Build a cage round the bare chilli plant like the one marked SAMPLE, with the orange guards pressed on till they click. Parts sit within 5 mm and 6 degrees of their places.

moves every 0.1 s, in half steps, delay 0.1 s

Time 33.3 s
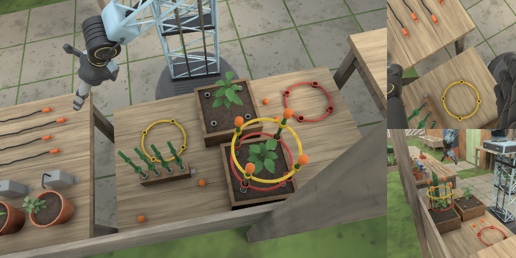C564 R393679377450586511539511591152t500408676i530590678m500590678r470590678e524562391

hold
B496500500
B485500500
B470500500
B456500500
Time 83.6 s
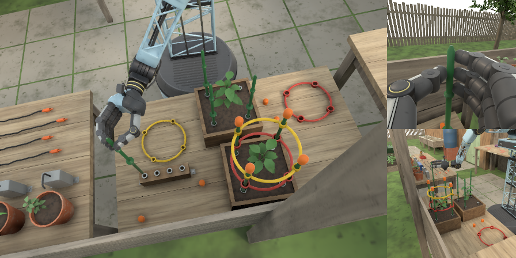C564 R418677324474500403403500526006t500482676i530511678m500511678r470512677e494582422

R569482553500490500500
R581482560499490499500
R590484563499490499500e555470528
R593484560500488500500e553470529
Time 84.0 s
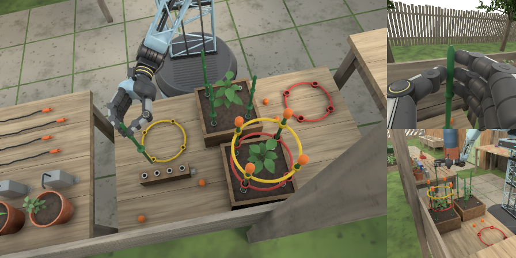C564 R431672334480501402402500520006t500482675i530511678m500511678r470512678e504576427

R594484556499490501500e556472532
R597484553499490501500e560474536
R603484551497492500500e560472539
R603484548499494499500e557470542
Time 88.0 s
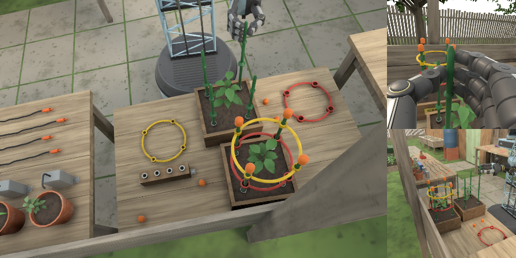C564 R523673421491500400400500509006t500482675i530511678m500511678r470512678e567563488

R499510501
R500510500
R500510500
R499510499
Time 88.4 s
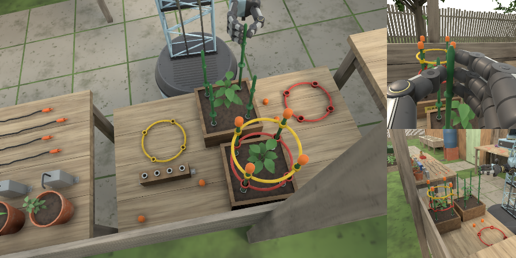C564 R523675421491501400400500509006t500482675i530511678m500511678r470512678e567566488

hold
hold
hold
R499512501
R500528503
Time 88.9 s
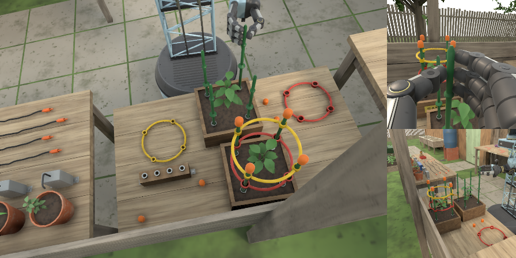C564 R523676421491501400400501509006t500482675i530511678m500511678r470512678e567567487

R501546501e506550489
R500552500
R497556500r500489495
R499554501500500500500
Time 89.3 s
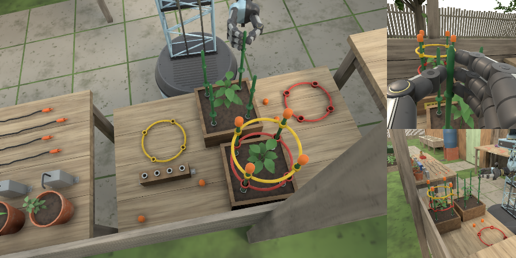C564 R523683421491501400400501509006t500482675i530511678m500511678r470512678e569576486

R500542503
R501530501
R500516500
R501506501
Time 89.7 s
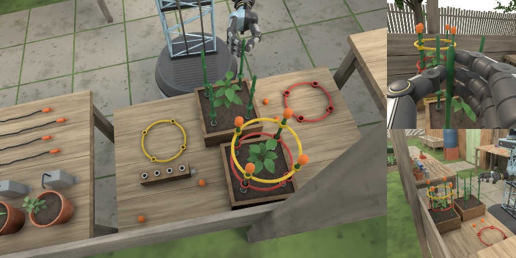C564 R523693421491500400400501509006t500482676i530512678m500511678r470512677e570586485

hold
R499500501
Rt500515494i500493497m500491497r500492497
Rt500505498i500497499m500497499r500497499
R500502500t500499500i500501500m500501500r500501500
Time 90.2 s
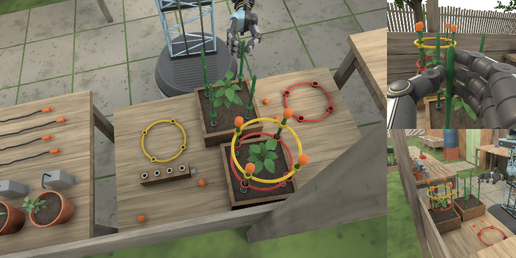C564 R523694421491501400400500509006t500482676i530512678m500512678r470512678e570586485

hold
Ri500501500m500501500r500501500
Rt500499500i500501500
Rt500497500i500503500m500503500r500503500
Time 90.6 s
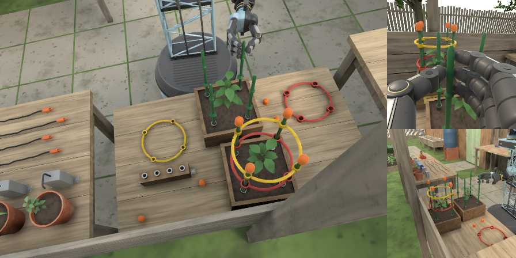C564 R523695421491501400400501509010t500480676i530513678m500513679r470514678e570587485

Rt500493500i500508500m500509500r500508500
Rt500491500i500510500m500512500r500510500
Rt500494500i500508500m500509500r500508500
Rt500498500i500505500
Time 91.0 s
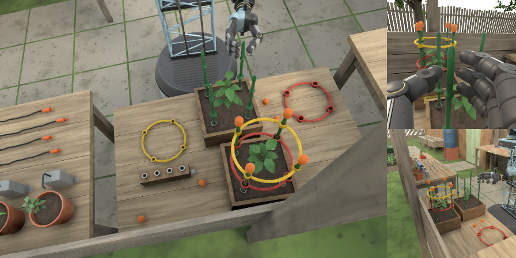C564 R523695421491501400400501509026t500473676i530522678m500523679r470522678e570586485

hold
Rt500501500
R500500503
R501500516e500500500
R502500531
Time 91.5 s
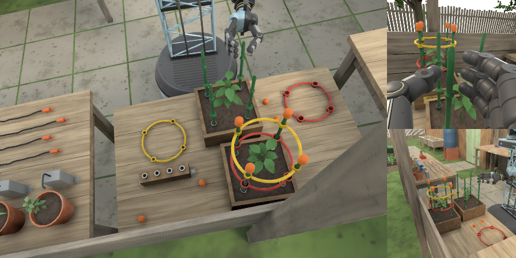C564 R523695421491501400400501509030t500472676i530525678m500525679r470525678e570586485

R504498544
R505498551
R504498544
R501500530
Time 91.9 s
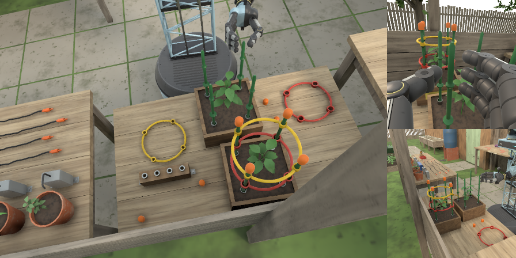C564 R524694429491501400400501509030t500473676i530525678m500525679r470525678e572587489

R501500516
hold
hold
hold
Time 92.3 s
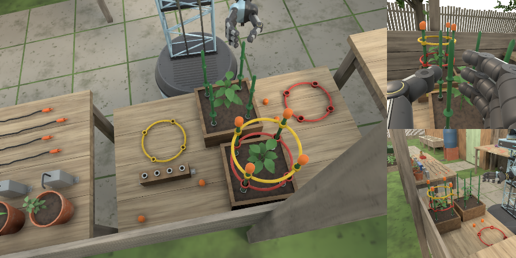C564 R524694434491501400400501509030t500473676i530525678m500525679r470525678e573587491

Rt500497501i500505502m500503500r500506502
Rt500481505i500523504m500518504r500523504
Rt500458506i500556502m500542505r500556502
Rt500443500i500577488m500551500r500577488
Rt500456496i500566480m500545495r500566480
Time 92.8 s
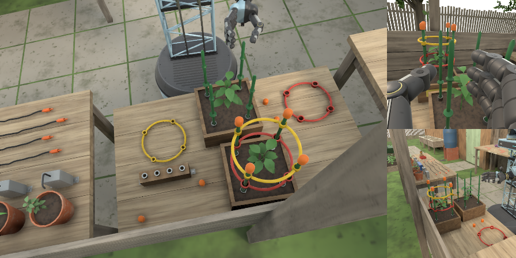C564 R524694434491501400400501509067t500455681i530551683m500545683r470551683e573587491

Ri500537482
Rt500486495i500516489r500516489
Ri500513490r500512491
Ri500509493r500509493
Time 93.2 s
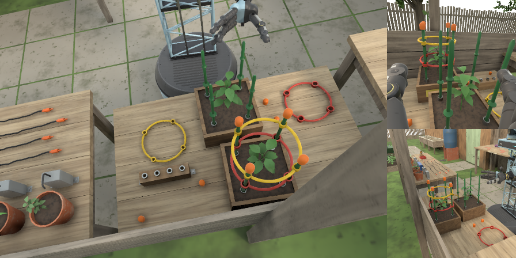C564 R524694434491501400400501509152t500413678i530615664m500589679r470616664e573587491

R506506500t500501499m500498500
R516520499504502499500t500506500m500494500
R533540499510502499500t500509500i500501499m500491500e497498491
R545556498517502497500t500510499m500490499e493496484
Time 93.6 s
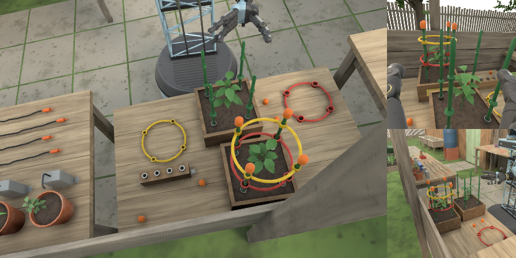C564 R525696434491502400400501509152t500412676i530624657m500586679r470623659e573588491

R558570496523504497500t500509499m500490499e493498487
R565580498525504497500t500507499m500490499e492500483
R569584499525504497500t500506500m500490500
R569584497527502496500t500506500m500490500
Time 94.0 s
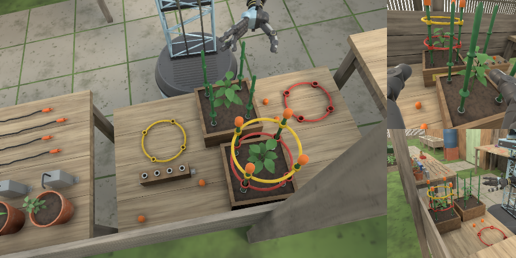C564 R537710433488515402401501512126t500423676i530625657m500573678r470622659e572588489

R571584495527502496500t500507500m500490500
R569586497527502496500t500508500m500489500e488514473
R569586497528504495500t500508500m500489500e483516466
R568586495528504495500t500508500m500489500e485522470
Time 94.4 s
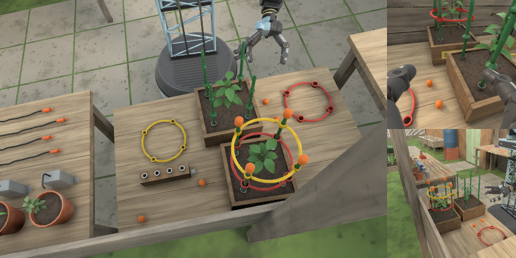C564 R552729433486533407401500515106t500431676i530625657m500560678r470622659e570592485

R569584497528502495500t500508500m500489500
R568586498527502496500t500509500m500489500e486532472
R569584497527502493500t500509500m500488500
R568586495527504493500t500509500m500488500
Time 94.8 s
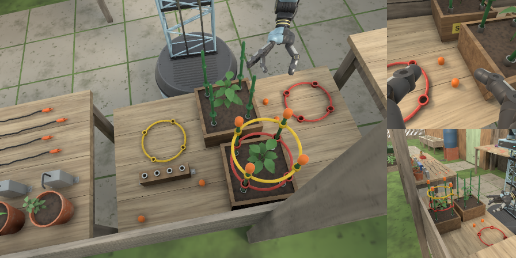C564 R566747432484550415402500519084t500439676i530625657m500547678r470622659e567598480

R565580495526502495500t500509500m500495500e479544470
R558570496523502495500t500509500m500495500
R544556496520502495500t500510500m500496500
R531540500514500495500t500511500
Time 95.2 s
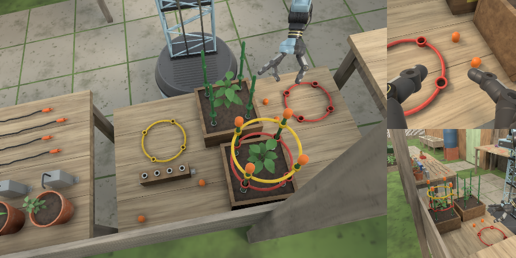C564 R580764431483564425402500522064t500450676i530625657m500537678r470622659e564608475

R517522500509498497500t500512500
R506508500t500505499i500498501m500492498r500502498
Ri500499500m500499500
Rt500502500i500501500m500502501r500503497
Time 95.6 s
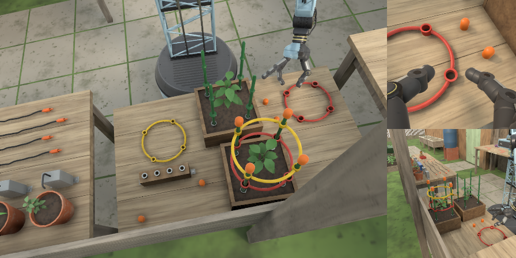C564 R585770431484569429402500522048t500461676i530624657m500532678r470622659e563612473

R499500499t500503500m500504501r500504496
hold
Rr500505496
Rr500503497
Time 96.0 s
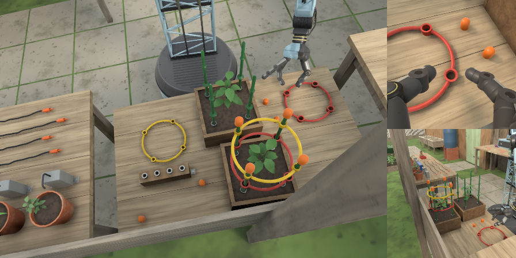C564 R585770431484569429402500522047t500463676i530625657m500533678r470622660e563612473

hold
hold
R497516494
R494534489500502500500
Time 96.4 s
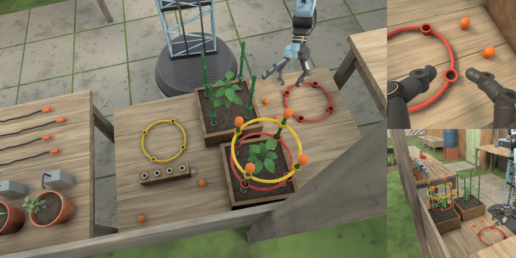C564 R585770431484569429402500522047t500464676i530625657m500534678r470624657e563612473

R493548484
R495550486e486554494
R496544493501500499500e487546496
R499534499
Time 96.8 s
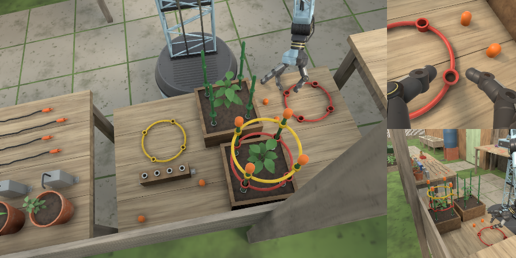C564 R584778428483569430403500523047t500464676i530625657m500534678r470624657e561621473

R500518500
hold
R500500500
hold
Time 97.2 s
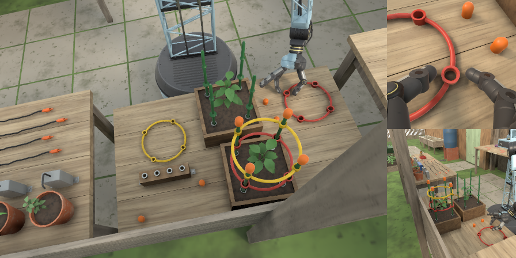C564 R583783428484569430403500523047t500464676i530625657m500534678r470624657e560625473

hold
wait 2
R501498501
hold
hold
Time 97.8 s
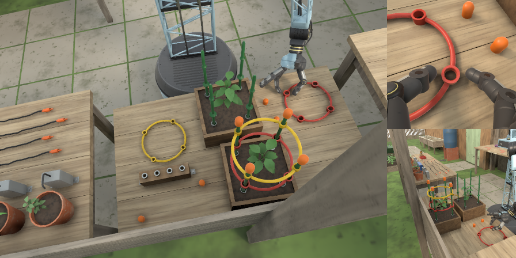C564 R583783428484570430403500523047t500464676i530625657m500534678r470624657e560625473

hold
R500502500
R500508500
R500512500
R499512501
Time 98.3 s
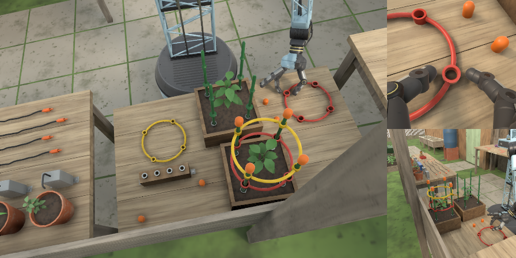C564 R584784428484570430403500523047t500464676i530625657m500534678r470624657e560626474

R499512501
R499498501
hold
Rr500499501
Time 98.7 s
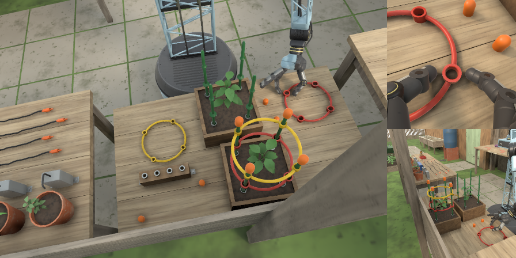C564 R584785428484570430403500522046t500464676i530625657m500534678r470625656e560627474

hold
hold
hold
R499504501t500502500m500497500
R499508501t500505500m500495500
